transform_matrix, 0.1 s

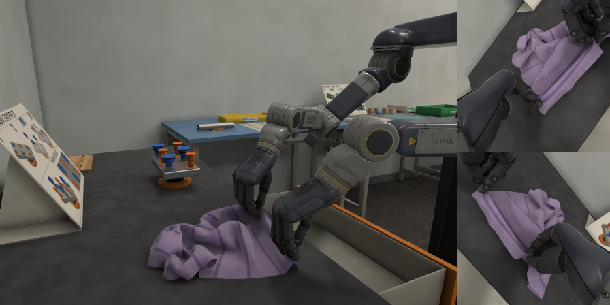R 678 -31 901, 0 0 -100, 95 32 0, 0, tips 17 42 124, 21 57 125, 5 50 127, -12 47 122, -27 50 110. L 696 144 903, 0 0 -100, -91 40 0, 0, tips 12 -47 123, 23 -47 125, 3 -52 126, -12 -47 122, -27 -49 109. Base. Camera 1007 571 1213, -39 -89 -25, -92 40 0
right matrix: -0.320 0.947 -0.003 0.678 0.947 0.320 -0.005 -0.031 -0.003 -0.005 -1.000 0.901; gripper: 0.000; thumb: 0.017 0.042 0.124; index: 0.021 0.057 0.125; middle: 0.005 0.050 0.127; ring: -0.012 0.047 0.122; little: -0.027 0.050 0.110
left matrix: -0.404 -0.915 -0.002 0.696 -0.915 0.404 0.003 0.144 -0.002 0.003 -1.000 0.903; gripper: 0.000; thumb: 0.012 -0.047 0.123; index: 0.023 -0.047 0.125; middle: 0.003 -0.052 0.126; ring: -0.012 -0.047 0.122; little: -0.027 -0.049 0.109
base: 0.000 0.000 0.000

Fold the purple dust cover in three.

right matrix: -0.321 0.947 -0.004 0.677 0.947 0.321 -0.004 -0.031 -0.003 -0.005 -1.000 0.916; thumb: 0.017 0.064 0.114; index: 0.021 0.048 0.121; middle: 0.005 0.040 0.122; little: -0.028 0.049 0.109
left matrix: -0.403 -0.915 -0.003 0.694 -0.915 0.403 0.002 0.144 -0.001 0.004 -1.000 0.918; thumb: 0.017 -0.066 0.115; index: 0.020 -0.037 0.120; middle: 0.004 -0.044 0.122; ring: -0.012 -0.048 0.122
